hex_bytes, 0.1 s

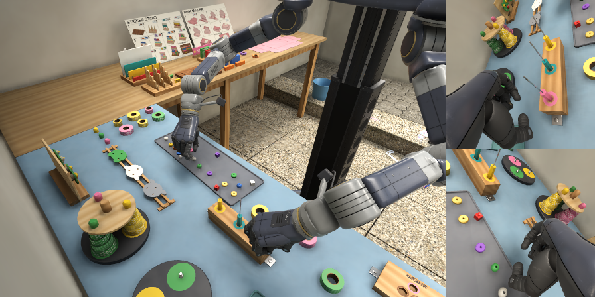R -103 573 692, 4 100 -5, -27 -4 -96, 13, tips 17 27 106, 17 67 108, 7 43 74, -10 40 66, -22 39 60. L 102 541 332, -3 100 0, 96 3 -28, 13, tips 17 -27 107, 18 -66 108, 6 -44 74, -10 -40 66, -22 -39 60. Base. Camera 1444, 0 62 79, 100 0 0

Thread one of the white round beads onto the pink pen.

7B175D85A8017CF80DDBE800800800800800800800800800800800800800800800800800800800800800DD5800800800800800800800800800800800800800800800800800800
